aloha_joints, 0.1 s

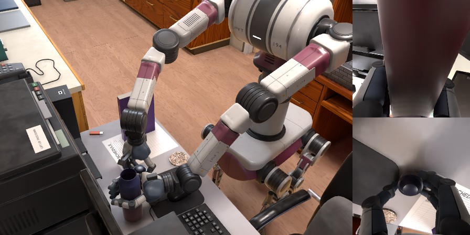R joints 92 3 69 38 100 67 -77, 704 -82 22, -1 0 -100, 38 -92 -1, 54, tips 0 -38 145, 23 23 147, 0 34 147, -23 26 147. L joints 89 -11 0 34 -17 50 -82, 865 24 115, 91 -41 0, 41 91 0, 19, tips 0 22 144, 23 -14 146, 0 -14 146, -23 -14 146. Torso joints 138. Camera 1153 613 929, -52 -58 -63, -75 66 1
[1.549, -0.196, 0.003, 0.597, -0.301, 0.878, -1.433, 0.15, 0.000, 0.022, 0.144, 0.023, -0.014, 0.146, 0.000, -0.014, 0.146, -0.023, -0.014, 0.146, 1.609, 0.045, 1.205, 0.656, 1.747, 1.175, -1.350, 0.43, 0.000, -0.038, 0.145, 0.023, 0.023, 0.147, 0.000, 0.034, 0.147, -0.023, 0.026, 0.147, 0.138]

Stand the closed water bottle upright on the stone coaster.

[1.549, -0.196, 0.003, 0.598, -0.302, 0.879, -1.432, 0.00, 0.000, -0.010, 0.127, 0.023, 0.001, 0.139, 0.000, 0.001, 0.139, -0.023, 0.001, 0.139, 1.609, 0.046, 1.204, 0.657, 1.747, 1.175, -1.349, 0.27, 0.000, -0.013, 0.139, 0.023, 0.012, 0.144, 0.000, 0.022, 0.145, -0.023, 0.013, 0.144, 0.138]
